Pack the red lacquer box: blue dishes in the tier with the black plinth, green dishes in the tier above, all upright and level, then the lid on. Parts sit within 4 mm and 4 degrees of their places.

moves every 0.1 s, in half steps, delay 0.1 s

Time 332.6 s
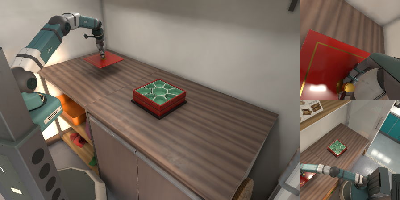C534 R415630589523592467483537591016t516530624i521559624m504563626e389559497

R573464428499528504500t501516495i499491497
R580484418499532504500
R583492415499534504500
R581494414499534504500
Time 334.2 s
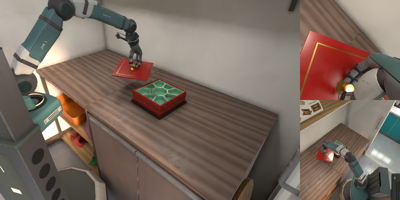C534 R478621521476592470563538567016t516530624i521559624m504562625e411533461

R578496414502536504500
R578496414503536503500
R578494414503536503500
R578494414503536503500
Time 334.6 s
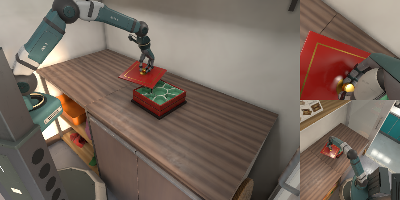C534 R492620507468592478576539551016t516530624i521559624m504562625e418534454

R579494417503534503500
R576494417503532503500
R568496424503530503500
R554496441502524501500
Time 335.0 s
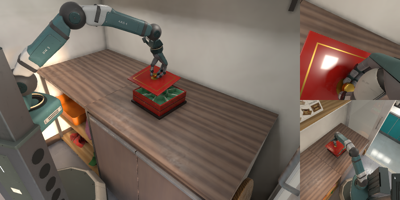C534 R509619488461591490587540529016t516530624i521559624m504562625e426538448

R536496460502516501500
R518498478
hold
hold
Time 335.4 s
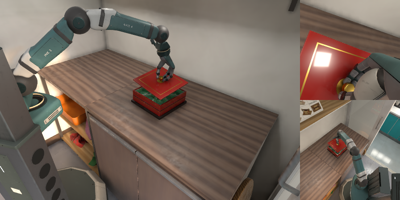C534 R516619481459591494589541520016t516530624i521559624m504562625e430542445

hold
hold
Rt500516495i500492498m501492497
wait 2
R499512502499500502500
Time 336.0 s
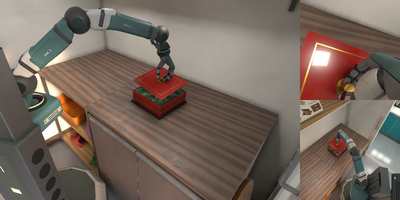C534 R516619481459591494589541520016t516530624i521559624m504563625e430542445

R497528503497498503500t501518495i499490497m500489496
R497536503499498504500
R497534503497498503500
R497526503
